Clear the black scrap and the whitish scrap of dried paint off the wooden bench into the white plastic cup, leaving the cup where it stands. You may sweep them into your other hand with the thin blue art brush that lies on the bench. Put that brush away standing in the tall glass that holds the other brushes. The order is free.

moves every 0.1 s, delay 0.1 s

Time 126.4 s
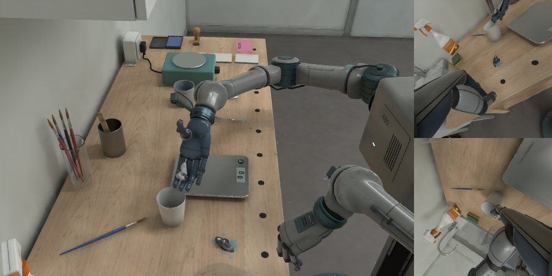C539 R480655424469473409492596474093t515463605i521630599m504632603r487632600l468624577e562658530 L548680376518598502598482506000t539452617i521443622m504441623r488450616l473442608e625641315

R495501501
hold
Li500501500
hold
R500499498503500499500
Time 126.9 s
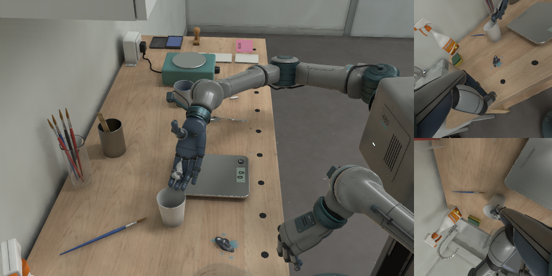C539 R479655424468474409492597476093t515463605i521630599m504632603r487632600l468624577e562657529 L548680376518598502598482506000t539452617i521442622m504441623r488450616l473442608e625641315

R500499493507500498500
R500500490510500497500 Li500499500
R499500489512500496500
R497500491512500495500
R497500492511500496500
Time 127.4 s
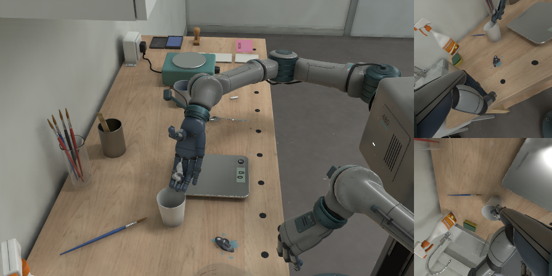C539 R478656420467491406497600492093t515463605i521630599m504632603r487632600l468624577e559650525 L548680376518598502598482506000t539452617i521442622m504441623r488450616l473442608e625641315

R497500493510500497500 Li500501500
R497500493510500497500
R498501494509500497500
R498501494509500497500
R498501493509500497500 Li500499500
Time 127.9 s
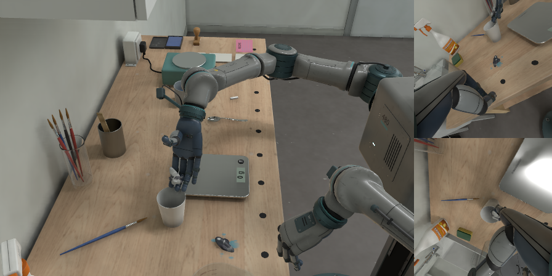C539 R477657417468510406503599510093t515463605i521630599m504632603r487632600l468624577e555642517 L548680376518598502598482506000t539452617i521443622m504441623r488450616l473442608e625641315

R498500493508500497500
R498501494509500497500
R497501494510500497500
R497501492510500497500 Li500501500
R497502492510500496500
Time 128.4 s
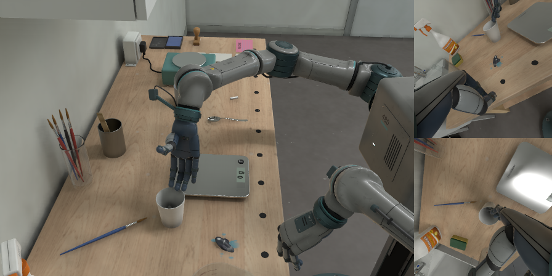C539 R475658413469530410510595529093t515463605i521630599m504632603r487632600l468624577e552634504 L548680376518598502598482506000t539452617i521442622m504441623r488450616l473442608e625641315

R498503492511500496500
R498504492511501496500
R498502494508501498500 Li500499500
R499501498504500499500
hold
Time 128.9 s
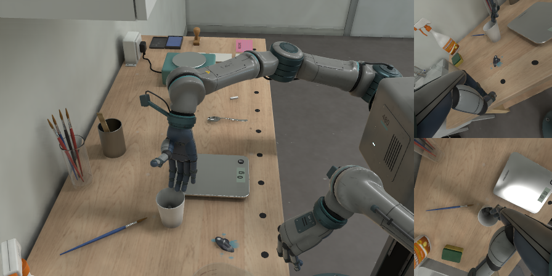C539 R475660410471545416515589543093t515463605i521630599m504632603r487632600l468624577e552629493 L548680376518598502598482506000t539452617i521443622m504441623r488450616l473442608e625641315

hold
Li500501500
R504498499498500501500
R511493499494499501500
R520489500489499502500
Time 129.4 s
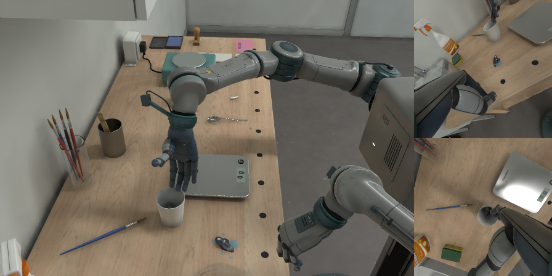C539 R477659409471542414514591540093t515463605i521630599m504632603r487632600l468624577e552629496 L548680376518598502598482506000t539452617i521443622m504441623r488450616l473442608e625641315

R528487500485498503500 Li500499500
R535488499483498504500
R538492497482498504500
R541499496482497504500
R545507496482497504500 Li500501500
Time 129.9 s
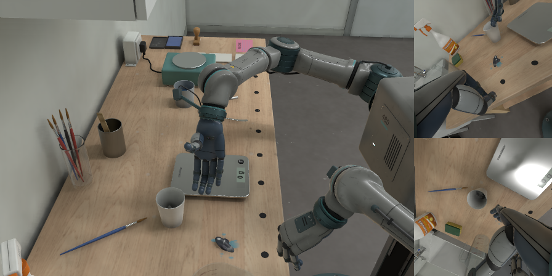C539 R493653408471515405507599513093t515463605i521630599m504632603r487632600l468624577e555636515 L548680376517598502598482506000t539452617i521442622m504441623r488450616l473442608e625641315

R548513496482497503500
R550516495481497503500
R550516495481497504500 L494500503500500501500
R550517494482498504500 L484500507500500503500i500499500
R549518494483498504500e518530518 L473500513501500505500
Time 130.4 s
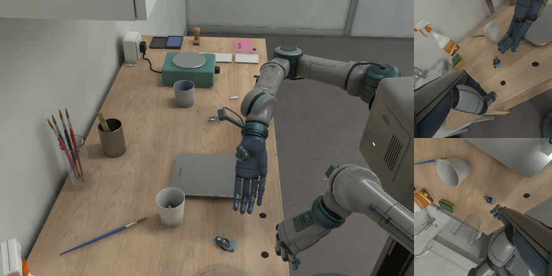C539 R520659406476480405499598479093t515463605i521630599m504632603r487632600l468624577e564651533 L546680377516599502598484506000t539452617i521443622m504441623r488450616l473442608e624641315

R549518494482497504500e518535512 L462500518501501507500
R550517494482497504500e520543507 L456501520501502508500e464484510
R550516494483497503500e525553502 L456501521501501508500i500501500
R547518494483497503500e531557498 L457501521502501509500
R541522494484498504500 L457501520502501509500
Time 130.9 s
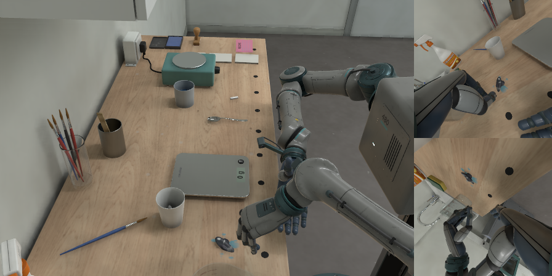C539 R547667403482449416494586449093t515463605i521630599m504632603r487632600l468624577e575673539 L524681387504600503600496504000t539452617i521442622m504442623r488450616l473442608e607632320

R532528495488499503500 L458505520501501509500
R515534498494499501500 L461510518501501508500i500499500
R501534500498499501500 L469514514501501506500
R493529500 L480516508501500505500
R492520500 L490513504
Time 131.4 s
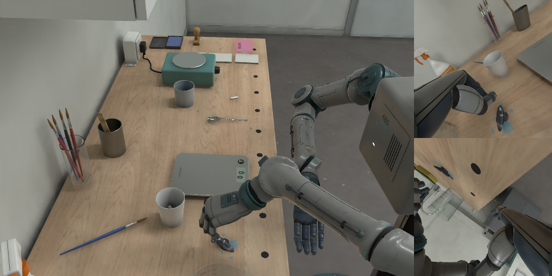C539 R556682402486436425492577436093t515463605i521630599m504632603r487632600l468624577e588691537 L504685396492600505600508502000t539452617i521442622m504442623r488450616l473442608e591629328

R493511500 L496506501i500501500
R495504500
L500500500
hold
Li500499500
hold
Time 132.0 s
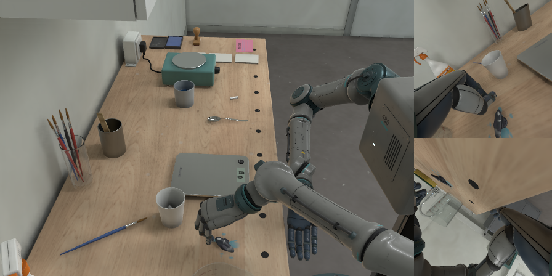C539 R554686401486436424492577436093t515463605i521630599m504632603r487632600l468624577e586690536 L503688397490599505599510503000t539452617i521443622m504442623r488450616l473442608e589630329

L500503500500501500500
L500510501500503500500
L500517501500504500500i500501500
L500522501500504500500
L500522500
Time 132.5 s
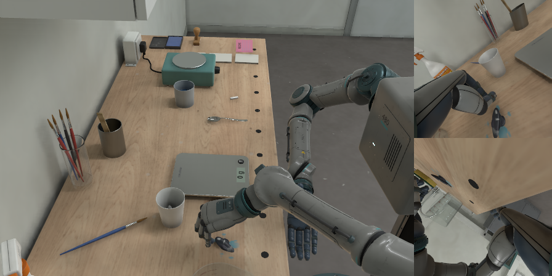C539 R554686401486436424492577437093t515463605i521630599m504632603r487632600l468624577e586690536 L503692397490599505599510499000t539452617i521442622m504442623r488450616l473442608e589632329

L500517500
L500512500i500499500e498507500
L500508500e499508499
L500506500m500499500e500504499
Lm500498501
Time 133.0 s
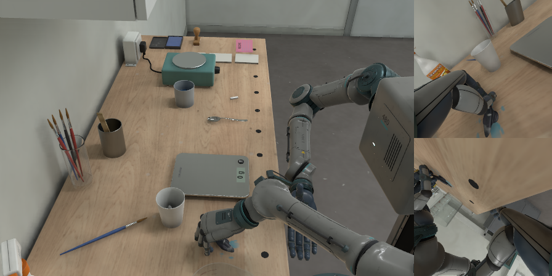C539 R554686402486436424492577437093t515463605i521630599m504632603r487632600l468624577e586690536 L502700397489599505599511497000t539452617i521442622m504442622r488450616l473442608e587636329

Li500501500m500496502
Lm500496503
hold
L502503500500501499500
L505501501500502499500i500499500m500494503
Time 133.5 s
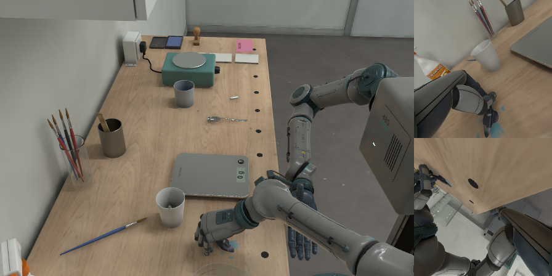C539 R554686401486436424492577437093t515463605i521630599m504632603r487632600l468624577e586690536 L502700397489599505599511497000t539452617i521443622m504442622r488450616l473442608e587636329

L513499502501504499500m500494503
L525499504501509499500m500496501
L532500504500512499500m500502499
R500500500 L535500504500513500500i500501500m500505497
L535500505500511500500m500504498
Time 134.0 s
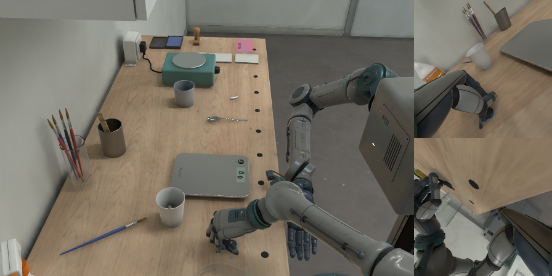C539 R554686402486436424492577437093t515463605i521630599m504632603r487632600l468624577e586690536 L512699399490599506598511485000t539452617i521442622m504436625r488450616l473442608e594636325

L534500507500508499500
L533500508500506498500
L533500508499504496500
L532500507497503494500e508502496
L530500506496502491500i500499500
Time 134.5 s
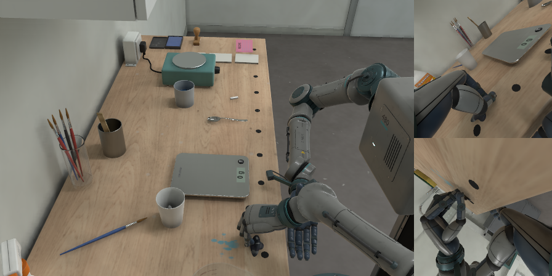C539 R554686402486436424492577437093t515463605i521630599m504632603r487632600l468624577e586690536 L533699403494600507595507470000t539452617i521443622m504440623r488450616l473442608e605638319

L527500505495501489500
L524500502493501487500
L522499500493500487500
L520499500494500488500i500501500
L518500499495500489500
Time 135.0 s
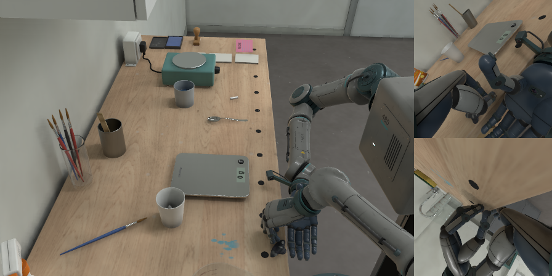C539 R554686402486436424492577437093t515463605i521630599m504632603r487632600l468624577e586690536 L546699404513599497594486469000t539452617i521442622m504440623r488450616l473442608e603634321

L515500499496500490500
L512501500497500492500i500499500
L509501500498501494500i500499500
L506501500499500496500
hold
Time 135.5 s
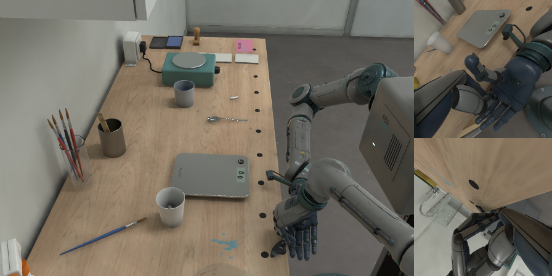C539 R554686402486436424492577437093t515463605i521630599m504632603r487632600l468624577e586690536 L555699403530595490590468470000t539452617i521442622m504440623r488450616l473442608e600631323

hold
Li500501500
hold
L500497500
L500490500
L497484497501500502500
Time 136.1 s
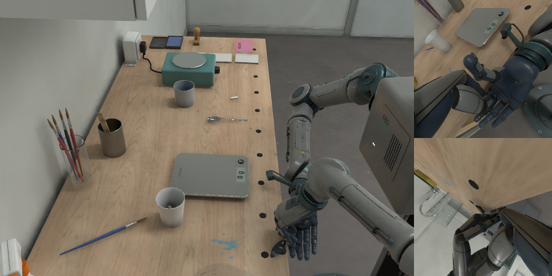C539 R554686402486436424492577437093t515463605i521630599m504632603r487632600l468624577e586690536 L555698403531595490590468471000t539452617i521443622m504440623r488450616l473442608e600631323

L489483493502499506500i500499500
L483486489504498510500
L479493486505497513500
R500500495 L477499485506497514500
R501500485 L476501485506497514500i500501500
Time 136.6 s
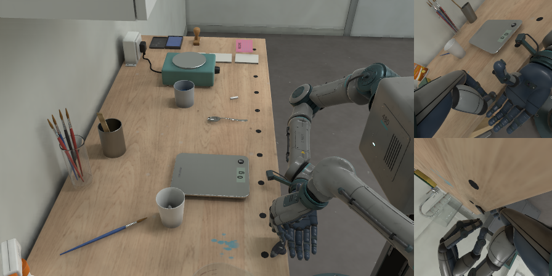C539 R554686401486436424492577437093t515463605i521630599m504632603r487632600l468624577e586690535 L547691399515599497595485472000t539452617i521442622m504440623r488450616l473442608e610635318

R500500478 L476503484506497514500
R498500476 L479507485505497513500
R497500482 L485511490504498510500i500499500
R498500491 L492514495502499505500i500499500
L498513499
